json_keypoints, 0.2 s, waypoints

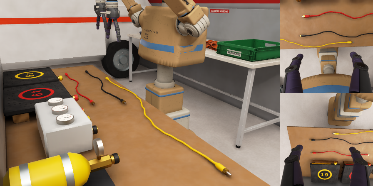R 303 -278 310, 0 0 -100, 0 100 0, 126, tips 0 -74 146, 0 74 147. L 347 9 287, 0 0 -100, 0 -100 0, 126, tips 0 75 146, 0 -74 147. Base. Camera 829 1177 448, -45 -82 -35, -88 48 1
{"right": {"points": [303.6, -278.1, 429.6, 303.0, -350.9, 309.5, 303.2, -204.8, 309.8], "thumb": [0.0, -74.4, 146.1], "index": [0.0, 73.6, 146.7]}, "left": {"points": [347.7, 8.9, 407.1, 347.4, -64.0, 286.9, 347.4, 82.1, 287.2], "thumb": [0.0, 74.6, 146.0], "index": [0.0, -74.0, 146.6]}, "base": [0.0, 0.0, 0.000]}

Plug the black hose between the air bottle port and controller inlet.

{"right": {"points": [303.2, -278.2, 429.6, 302.9, -351.2, 309.6, 303.1, -205.1, 309.6]}, "left": {"points": [347.7, 8.9, 407.1, 347.6, -64.1, 287.1, 347.6, 82.0, 287.1]}, "base": [7.2, -5.0, 0.000]}
